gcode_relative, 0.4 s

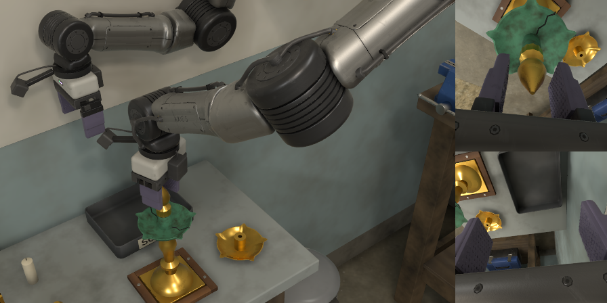R 463 -300 1123, 0 0 -100, 0 -100 0, 94. L 420 -90 1055, 3 -6 -100, -91 -42 0, 44. Base. Camera 793 653 1769, -46 -65 -61, -81 59 -2

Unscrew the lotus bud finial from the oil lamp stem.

T2 G91 G1 X-0.3 Y0.6 Z-26.9 A2.6 B1.7 C-5.9 S44.0
